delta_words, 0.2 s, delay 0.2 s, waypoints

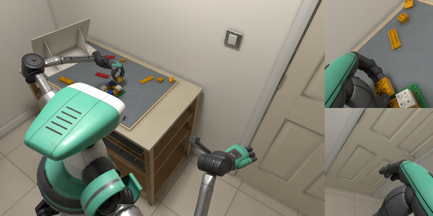R 263 741 441, 22 96 16, 78 -27 57, 96, tips 15 -12 123, 21 106 124, 4 106 125, -13 107 122, -28 104 102. L -254 968 1168, 0 100 1, -64 1 -77, 26, tips 15 -25 124, 24 -66 125, 7 -67 125, -10 -43 56, -22 -42 51. Base. Camera 1071, 1 73 69, 100 -2 0

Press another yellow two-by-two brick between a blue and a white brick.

R right 0 tipaway 0 L left 25 down 13 near 9 cw 2 close 14t502476492i498514496m499511496r500500500l501501501 B500500500
